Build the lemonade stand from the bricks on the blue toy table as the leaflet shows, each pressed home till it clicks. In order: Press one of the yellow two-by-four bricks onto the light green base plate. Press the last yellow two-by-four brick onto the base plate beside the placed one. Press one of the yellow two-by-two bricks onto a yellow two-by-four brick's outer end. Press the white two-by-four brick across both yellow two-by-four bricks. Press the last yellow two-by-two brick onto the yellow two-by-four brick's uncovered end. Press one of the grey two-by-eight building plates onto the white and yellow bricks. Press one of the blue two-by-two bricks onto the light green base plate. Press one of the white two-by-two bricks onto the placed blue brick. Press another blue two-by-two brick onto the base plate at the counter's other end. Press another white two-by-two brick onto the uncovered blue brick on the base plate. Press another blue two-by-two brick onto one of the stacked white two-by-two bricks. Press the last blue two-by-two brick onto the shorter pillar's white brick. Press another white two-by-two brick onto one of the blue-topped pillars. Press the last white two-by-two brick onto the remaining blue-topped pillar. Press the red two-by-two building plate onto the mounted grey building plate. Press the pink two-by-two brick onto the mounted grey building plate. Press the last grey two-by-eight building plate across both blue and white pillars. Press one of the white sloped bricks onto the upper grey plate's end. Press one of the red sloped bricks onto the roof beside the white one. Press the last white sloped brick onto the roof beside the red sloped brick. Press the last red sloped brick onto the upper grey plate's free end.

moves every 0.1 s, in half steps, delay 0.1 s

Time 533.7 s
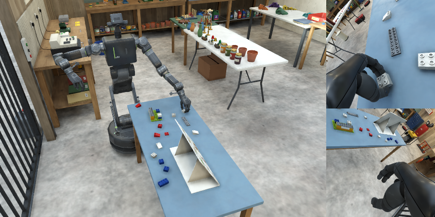C534 R328738677500600500581500442048t514515624i524578625m506578625r490540566l478539560e268704754 L543811700500600500438500579031t515479624i524434626m506434625r490459566l479460559e494753789

Lt503467489i498512495m499514494r500500497
Lt503467488i498515494m499516493l501500497
L493486502i498517494m500517493r500500497
L476466502r500500497l501499498
L444452502i498516495m499517493r500500497l500500498
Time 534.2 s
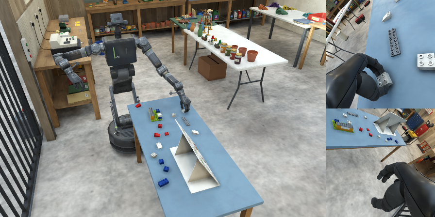C534 R328738677500600500581500442048t514515624i524578625m506578625r490540566l478539560e268704754 L542809700500600500438500579026t516475624i524434625m507435625r490460562l479460556e494753789

L406452502r500500497l500500498
L377458502500504500500
L364460502502512501500r500499497l500499498
L366462502502524501500
L367462500502538501500
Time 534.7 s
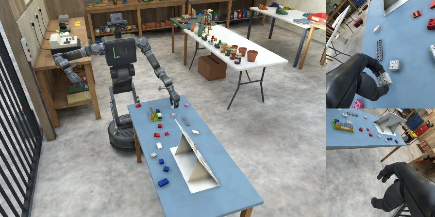C534 R328738677500600500581500442048t514515624i524578625m506578625r490540566l478539560e268704754 L516798700501600500442501582026t516475624i524434625m506435625r490459557l479459553e487762796

L366474502501546503500r499499499l500499499
L364490502501548503500
L389516502502540501500
L432540502500530500500
L470544500499518502500
